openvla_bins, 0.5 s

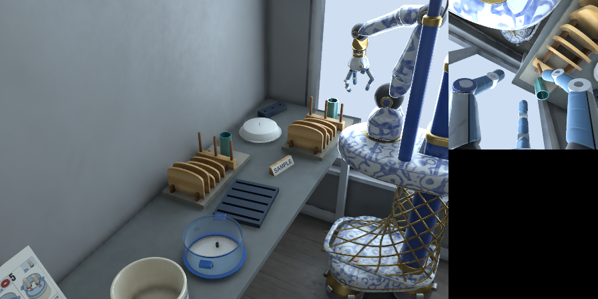R 599 -285 2017, 11 83 55, -85 -21 49, 71, tips 0 -44 146, 38 22 146, -37 22 146. Base. Camera 1133, -5 -84 -54

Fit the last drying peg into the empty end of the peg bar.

done
